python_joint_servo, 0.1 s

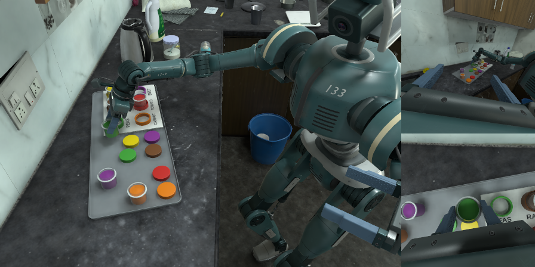R joints 56 45 -40 81 -132 84 28, 621 -371 951, 47 -7 -88, -15 -99 0, 55. L joints 19 48 42 118 -57 86 -30, 346 316 1240, 47 -88 -7, -88 -45 -16, 110. Torso joints 385. Base. Camera 682 512 1652, -30 -68 -67, -91 42 -1
right.servo_j([0.984, 0.788, -0.692, 1.406, -2.296, 1.463, 0.483])
right.gripper.move(0.055)
left.servo_j([0.334, 0.845, 0.733, 2.059, -0.994, 1.499, -0.522])
left.gripper.move(0.110)
torso.move(0.385)
base.move(0.000, 0.000, 0.000)

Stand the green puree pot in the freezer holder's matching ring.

right.servo_j([0.928, 0.922, -0.636, 1.462, -2.203, 1.446, 0.411])
right.gripper.move(0.053)
